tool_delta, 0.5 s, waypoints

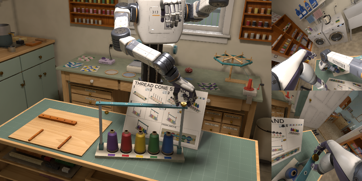R 226 549 1116, 0 100 0, 99 0 15, 35, tips 15 22 124, 24 72 126, 6 72 125, -10 40 66, -21 39 59. L 135 205 1212, 0 100 0, -16 0 99, 96, tips 15 12 123, 21 -106 124, 4 -106 125, -13 -107 122, -28 -104 102. Base. Camera 840, 1 40 92, 100 -2 0

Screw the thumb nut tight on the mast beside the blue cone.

R499500500500500501470t501516497i499487498m500489498r500501499l500501499 L500500500 B500500500
